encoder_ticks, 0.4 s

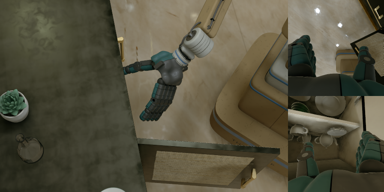R joints -15 27 122 -10 -54 -43, 471 -454 147, 73 -36 -58, 45 89 1, 156, tips 0 -96 181, 43 93 184, 14 93 184, -14 93 184, -43 93 184. L joints 58 17 66 19 -115 100, 675 242 250, 0 0 -100, 0 -100 0, 156, tips 0 97 180, 43 -93 183, 14 -93 183, -14 -93 183, -43 -93 183. Torso joints 303. Camera 960 -128 1653, -30 -19 -93, -56 83 1
1875,2352,3439,1932,1431,1553,156,0,-96,181,43,93,184,14,93,184,-14,93,184,-43,93,184,2708,2245,2797,2264,737,3191,156,0,97,180,43,-93,183,14,-93,183,-14,-93,183,-43,-93,183,303

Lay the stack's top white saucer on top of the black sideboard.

1924,2370,3383,1931,1436,1610,156,0,-96,181,43,93,184,14,93,184,-14,93,184,-43,93,184,2709,2245,2796,2263,737,3191,156,0,97,180,43,-93,183,14,-93,183,-14,-93,183,-43,-93,183,303
